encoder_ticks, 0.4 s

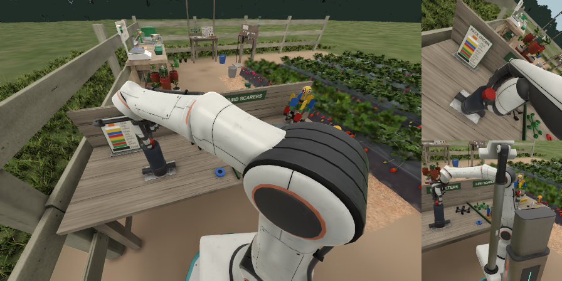R joints -45 4 97 -35 53 22, 513 410 232, 0 2 -100, 94 34 1, 33, tips 22 40 176, 34 93 178, 9 94 178, -14 58 83, -30 58 75. Torso joints 378. Base. Camera 24 153 670, 73 -4 -68, -6 -100 0
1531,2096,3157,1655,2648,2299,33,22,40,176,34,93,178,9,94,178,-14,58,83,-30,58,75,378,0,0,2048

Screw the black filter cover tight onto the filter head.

1456,2160,3080,1407,2890,2628,18,23,50,174,33,86,176,9,85,175,-14,59,80,-31,60,72,378,0,0,2048
